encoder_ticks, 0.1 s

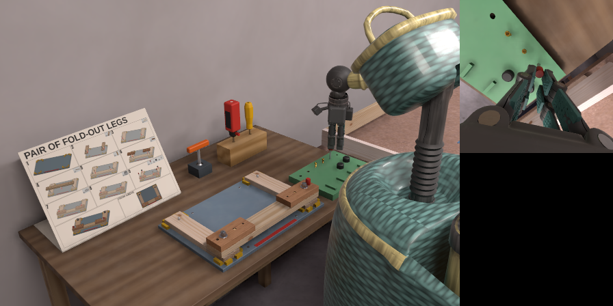R joints 127 60 48 101 106 78 -9, 730 -431 86, 1 0 -100, 67 -74 0, 14. Torso joints 504. Camera -418 644 862, 77 -44 -46, -52 -85 -5
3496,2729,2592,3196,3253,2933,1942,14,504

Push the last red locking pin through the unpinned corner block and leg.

3506,2729,2594,3196,3259,2944,1941,8,504
